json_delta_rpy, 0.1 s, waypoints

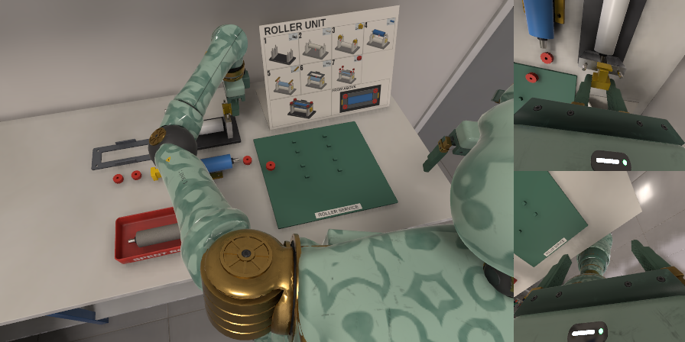R 350 -177 1067, 0 0 -100, -9 -100 0, 110. L 591 331 962, 0 0 -100, 95 30 0, 27. Base. Camera -5 225 1584, 52 3 -85, 7 -100 0

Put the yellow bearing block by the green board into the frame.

{"right": {"position": {"x": 0.8, "y": 0.4, "z": 0.1}, "rotation": {"roll": -0.1, "pitch": -0.1, "yaw": 0.9}}, "left": {"position": {"x": -0.3, "y": 1.4, "z": -2.7}, "rotation": {"roll": 0.0, "pitch": -0.1, "yaw": -0.5}, "grip": 0.16}, "base": {"forward": 0.2, "left": -0.4, "turn_left": 0.0}}
